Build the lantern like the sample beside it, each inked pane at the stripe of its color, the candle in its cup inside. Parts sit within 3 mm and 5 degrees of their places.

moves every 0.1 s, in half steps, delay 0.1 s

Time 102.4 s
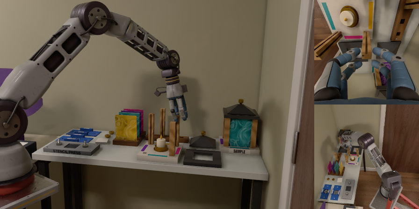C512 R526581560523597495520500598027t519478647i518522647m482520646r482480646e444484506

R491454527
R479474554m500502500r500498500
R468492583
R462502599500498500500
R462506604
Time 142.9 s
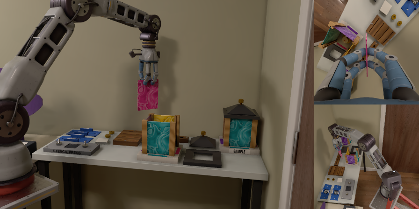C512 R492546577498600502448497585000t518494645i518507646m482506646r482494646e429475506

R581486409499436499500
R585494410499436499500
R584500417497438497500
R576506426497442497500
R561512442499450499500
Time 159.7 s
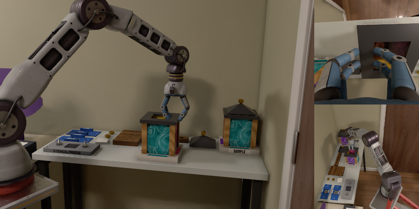C512 R519578547499600500402499521032t518476646i518524646m482524646r482476646e446481498

Ri500500499m500500499r500500499
Rt500499500i500501500m500501500r500499500
R500496500t500499500r500499500
R500480500i500501500m500501500
R501464501t501499501i500500501m500499500
R507456504504504498500i500501500m500501500
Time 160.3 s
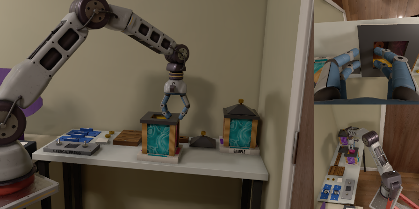C512 R519576547499600500402499521034t518475645i518525646m482525646r482475646e446481498

R517460514511510497500t500508498i500485496m500485496r500514496
R541476533518516495500t500500501i500499500m500500501r500500501
R562494556522518494500t500499501i500501501m500501501r500499501
R576508577522520494500t500499501i500505502m500505502
R578510590525522491500t500501500
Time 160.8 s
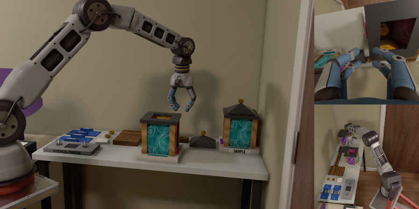C512 R529570556504599513405499531030t518476647i518522646m482522646r482478646e448482497

R578520598527524489500
R575530595526524487500
R569556584528526485500
R564576569529526484500
R557590551528526482500
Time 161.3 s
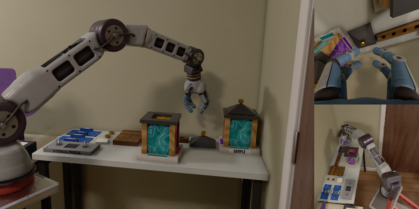C512 R548578579518593532414499551030t518477646i518523647m482523647r482477646e459498506

R546592538525524482500
R530576523519520485500
R517556511514514488500
R506528503
R501512501
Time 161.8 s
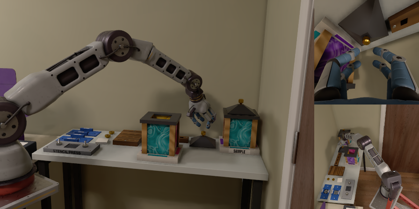C512 R557596586535584542424499564030t518477646i518523647m482523647r482477646e463507510

hold
hold
hold
R499514499500502500500
R499528499t500501500i500498500m500498500r500501500
R499538501t500505500i500495500m500494500r500504500
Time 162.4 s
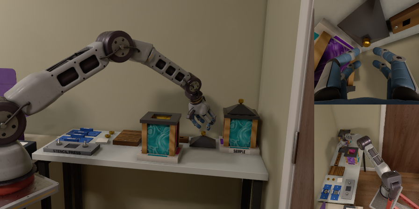C512 R557598586536583542424499565030t518477646i518523647m482523647r482477646e464507510

R500534500t500508500i500492500m500491500r500508500
R500522500i500495500m500495500r500510500
Rt500499500i500495500m500494500r500504500
Rt500498500i500500499r500504500
Rt500510497i500486495m500487495r500511496
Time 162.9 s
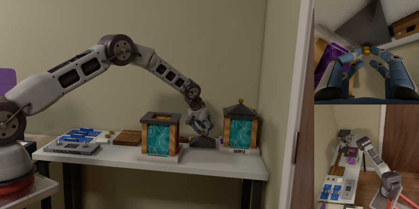C512 R557604587536583542424499565020t518482647i518517647m482514647r482486646e465510511

Rt500521491i500474487m500476487r500523488
Rt500526487i500465481m500470481r500529482
Rm500477485r500523485
R500488500i500465481m500477486r500523486
R500470500t500524488
R499438499
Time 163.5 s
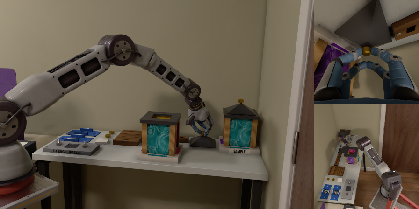C512 R557604587535583542424499565015t518485646i518516646m482504642r482494642e465510511

R499408499
R494382497
R491374495
R479372491
R467382485
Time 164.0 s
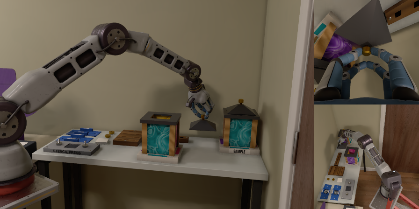C512 R556580586536583542424499565015t518485646i518516646m482504642r482494642e459500508

R447398472
R429422453
R416448432500502500500
R413476415
R407494409501502501500
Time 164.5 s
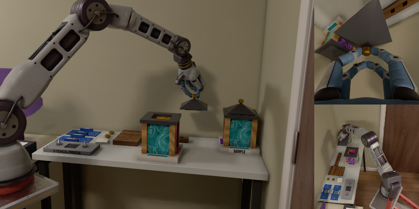C512 R542557577536583542424500566015t518485646i518516646m482504642r482494642e444479498

R399500415501502501500
R395500428499502501500
R394500438499502501500
R411506452499502501500
R437516468499502501500
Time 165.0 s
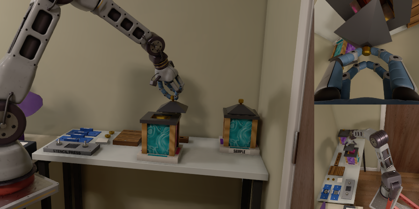C512 R516557557537583542426499567015t518485646i518516646m482504642r482494642e423463483

R466520484
hold
hold
hold
hold
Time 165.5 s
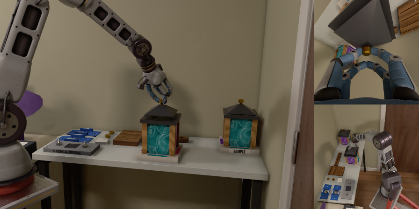C512 R507559552537583542426499568015t518485646i518516646m482504642r482494642e417460479

R500504500
R500510500
R500514500
R499514499
R499514499
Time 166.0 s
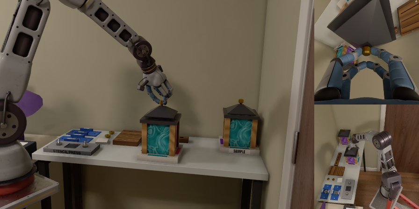C512 R508561552537583542427499568015t518485646i518516646m482504642r482494642e417460480

R500512500
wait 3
Rt500519492i500473487m500482490r500518490
R500500500t500506498i500490497m500494497r500506497
Rt500499500i500500501m500500501r500500501
Ri500501500m500501500r500499500
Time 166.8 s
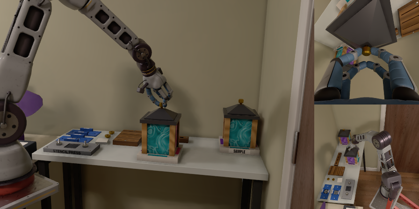C512 R507563552537583541426499568017t518483646i518517647m482505643r482493643e418461480

R500500500t500500499
Rt500500499i500500499m500500499r500500499
Rt500498500i500502500m500502500r500498500
Rt500496500i500504499m500503500r500497500
R500498500
R500484500t500498500i500501500m500508501r500493501
R499466499t500500501i500500501m500510503r500492503
R491444495i500500501m500509503r500492503
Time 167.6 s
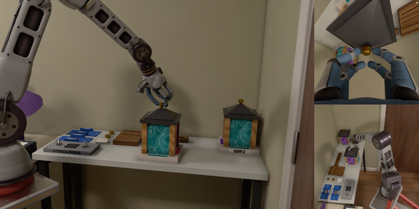C512 R507562552537583541426499568027t518478646i518521646m482510643r482488643e418461480

R481432485t500499500i500502500m500508502r500493502
R457434467t500495500i500505500m500509501r500491501
R435448450t500492500i500508500m500511501r500489501
R422460440t500490500i500511500m500512500r500488500
R423468441t500489500i500511500m500512500r500488500
